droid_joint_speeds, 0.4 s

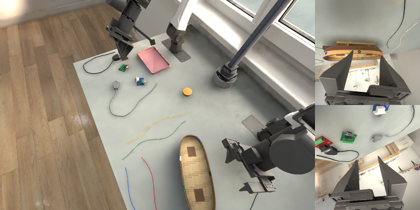R joints -7 -21 134 24 82 13, 368 -302 105, 68 6 -73, 19 95 26, 56. L joints 2 -31 138 37 89 -25, 309 306 96, 59 -4 -81, 38 89 23, 75. Camera 526 207 558, -29 -41 -87, -84 55 2

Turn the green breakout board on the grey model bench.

[-0.15, 0.19, -0.03, -0.03, -0.33, -0.67, 0.62, 0.00, 0.00, 0.00, 0.00, 0.00, 0.00, 0.00]
